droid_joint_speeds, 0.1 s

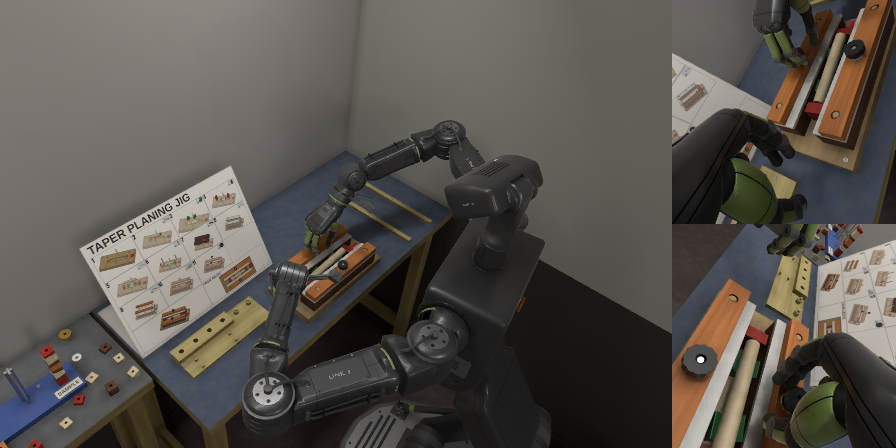R joints 100 44 -111 102 109 -40 -23, 474 -99 103, 0 0 -100, 33 95 0, 30, tips 16 26 124, 24 70 125, 7 73 126, -10 40 66, -22 39 60. L joints 90 57 -91 123 78 -54 20, 422 124 139, 0 0 -100, -64 77 0, 37, tips 15 -21 124, 24 -72 126, 6 -73 125, -10 -40 66, -22 -39 59. Torso joints 439. Base. Camera -56 835 1204, 34 -64 -68, -85 -52 7

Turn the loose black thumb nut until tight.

[-0.12, -0.06, 0.15, -0.34, 0.18, -0.15, -0.32, 0.69, 0.000, 0.000, 0.000, 0.000, 0.000, 0.000, 0.000, 0.000, 0.000, 0.000, 0.000, 0.000, 0.000, 0.000, 0.000, 0.01, 0.00, 0.00, 0.02, -0.01, -0.01, 0.02, 0.62, 0.000, 0.000, 0.000, 0.000, 0.000, 0.000, 0.000, 0.000, 0.000, 0.000, 0.000, 0.000, 0.000, 0.000, 0.000, 0.000, 0.000, 0.000, 0.00]
